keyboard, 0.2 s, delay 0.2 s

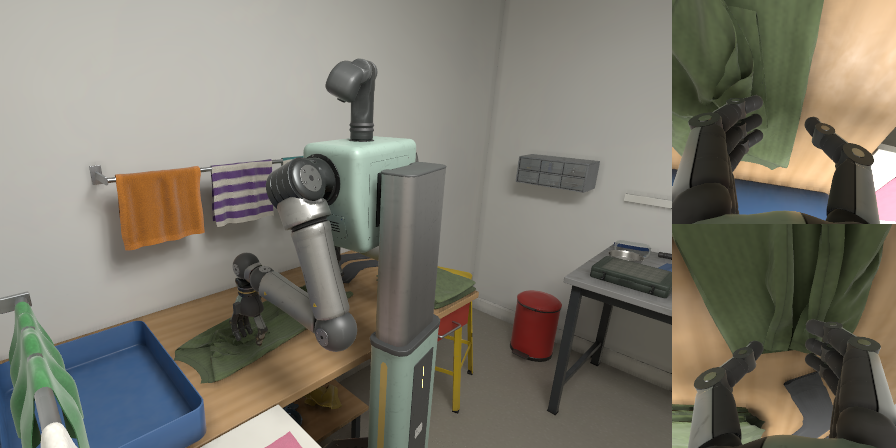R -22 709 1500, -2 100 1, -78 -2 62, 49, tips 0 -34 145, 23 33 147, 0 33 147, -23 33 147. L -255 699 1079, 0 100 0, 78 0 -62, 50, tips 0 34 145, 23 -33 147, 0 -33 147, -23 -33 147. Base. Camera 1550, 0 30 95, 100 -1 0

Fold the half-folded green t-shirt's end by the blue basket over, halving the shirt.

R> a1 r17 s5 i2 j2 L> r16 s3 i1 j1
